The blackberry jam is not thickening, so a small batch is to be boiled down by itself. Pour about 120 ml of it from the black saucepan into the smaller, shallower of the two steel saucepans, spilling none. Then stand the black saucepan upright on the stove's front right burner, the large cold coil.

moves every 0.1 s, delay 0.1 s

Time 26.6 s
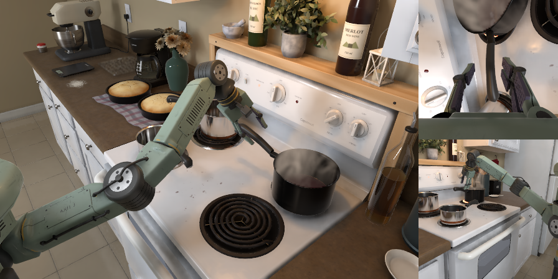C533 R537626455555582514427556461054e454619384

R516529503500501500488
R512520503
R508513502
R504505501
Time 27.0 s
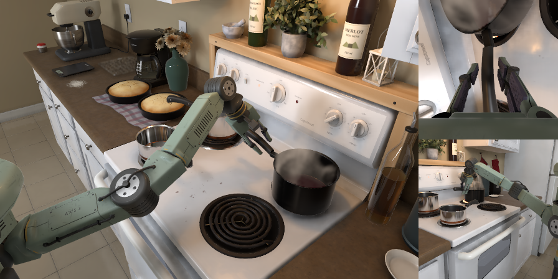C533 R542637456555582514426556462040e456625385

hold
hold
R500500500500500500473
hold
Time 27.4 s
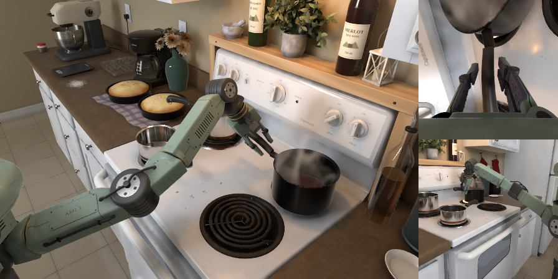C533 R543638456556582514427556462040e456626386

hold
hold
hold
R500500500
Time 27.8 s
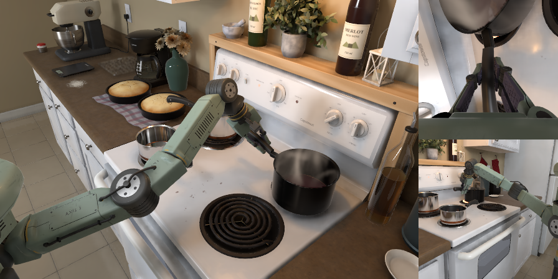C533 R543638456555582514426556462020e456626386

hold
hold
R500500500500499500490
R498500498500497500500
